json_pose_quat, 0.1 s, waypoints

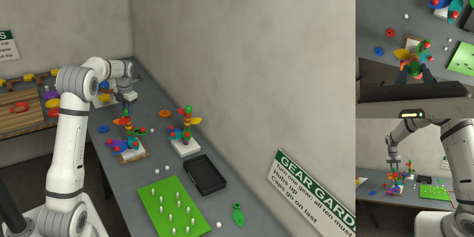R 464 407 261, 0 0 -100, 26 -97 0, 35. Base. Camera 64 -543 1037, 46 63 -62, 83 -56 4
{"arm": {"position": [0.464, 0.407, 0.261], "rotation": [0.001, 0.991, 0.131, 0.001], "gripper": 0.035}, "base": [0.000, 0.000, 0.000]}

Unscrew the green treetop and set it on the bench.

{"arm": {"rotation": [0.001, 0.965, 0.264, 0.001], "gripper": 0.000}}
